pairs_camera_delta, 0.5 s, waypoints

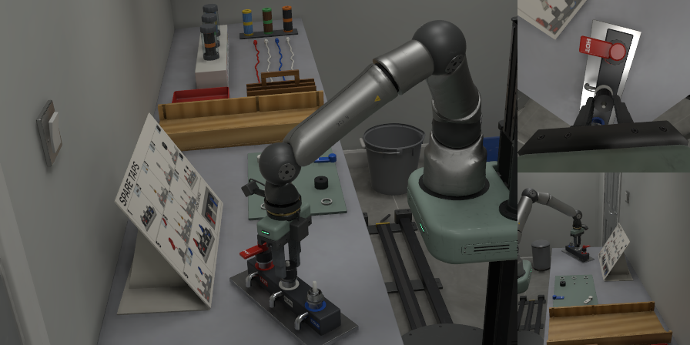R 56 181 1403, 8 88 46, 63 -41 67, 35. Base. Camera 1710, -8 -88 -46

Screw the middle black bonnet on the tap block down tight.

position x=+0 y=+0 z=+0 rotation rx=+4.0 ry=+46.2 rz=+24.1 grip=-8 | base forward=+0 left=+0 turn_left=+0.0
